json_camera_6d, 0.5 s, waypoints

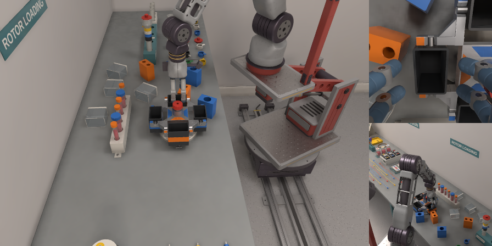R -26 -117 1105, 0 73 68, 6 68 -73, 66, tips 18 -41 146, 18 41 146, -18 41 146, -18 -41 147. Base. Camera 785, 0 -73 -68
{"arm": {"position": [-0.026, -0.117, 1.105], "rotation": [0.998, -0.039, 0.048, 0.061, 0.683, -0.728], "gripper": 0.066, "thumb": [0.018, -0.041, 0.146], "index": [0.018, 0.041, 0.146], "middle": [-0.018, 0.041, 0.146], "ring": [-0.018, -0.041, 0.147]}, "base": [0.000, 0.000, 0.000]}

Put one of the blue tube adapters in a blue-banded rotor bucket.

{"arm": {"position": [0.051, -0.154, 1.083], "rotation": [0.740, -0.457, 0.493, 0.672, 0.504, -0.543], "gripper": 0.075, "thumb": [0.018, -0.046, 0.146], "index": [0.018, 0.045, 0.146], "middle": [-0.018, 0.045, 0.146], "ring": [-0.018, -0.044, 0.146]}, "base": [0.000, 0.000, 0.000]}
